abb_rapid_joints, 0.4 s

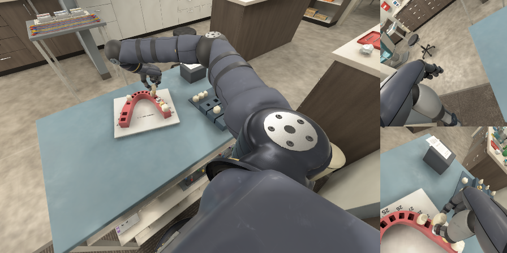R joints 88 45 -95 75 62 -109 129, 588 -408 120, 0 0 -100, -20 -98 0, 9, tips 15 29 124, 15 62 125, 7 45 63, -10 43 56, -22 42 51. L joints 87 61 -55 127 75 -100 59, 461 240 310, 0 0 -100, -100 0 0, 96, tips 15 12 123, 21 -106 124, 4 -106 125, -13 -107 122, -28 -104 102. Torso joints 716. Base. Head -52 52. Camera 97 -58 560, 38 -48 -79, -78 -62 0
T_ROB_R: MoveAbsJ [88.5,44.7,-95.0,75.4,62.3,-108.6,128.8], vmax, fine, tool0;
T_ROB_R: g_MoveTo 9.0;
T_ROB_R: Set_thumb [15.0,29.2,124.2];
T_ROB_R: Set_index [15.3,61.7,125.4];
T_ROB_R: Set_middle [6.5,44.6,63.2];
T_ROB_R: Set_ring [-10.1,42.9,55.8];
T_ROB_R: Set_little [-22.0,41.9,50.7];
T_ROB_L: MoveAbsJ [87.5,61.0,-54.7,126.6,75.1,-100.2,58.5], vmax, fine, tool0;
T_ROB_L: g_MoveTo 96.0;
T_ROB_L: Set_thumb [15.1,12.0,123.1];
T_ROB_L: Set_index [21.1,-105.7,124.2];
T_ROB_L: Set_middle [4.0,-106.2,125.3];
T_ROB_L: Set_ring [-12.5,-106.9,121.5];
T_ROB_L: Set_little [-28.1,-104.4,102.2];
Set_torso [715.6];
Set_base [0.0,0.0,0.0];
Set_head [-51.6,51.9];

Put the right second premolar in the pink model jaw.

T_ROB_R: MoveAbsJ [86.6,44.4,-95.0,74.7,61.8,-107.2,129.7], vmax, fine, tool0;
T_ROB_R: g_MoveTo 0.0;
T_ROB_R: Set_thumb [16.8,43.9,120.2];
T_ROB_R: Set_index [17.2,48.0,120.9];
T_ROB_R: Set_middle [6.5,44.6,63.1];
T_ROB_R: Set_ring [-10.2,43.2,55.7];
T_ROB_R: Set_little [-21.6,41.9,50.6];
Set_base [0.1,0.0,0.0];
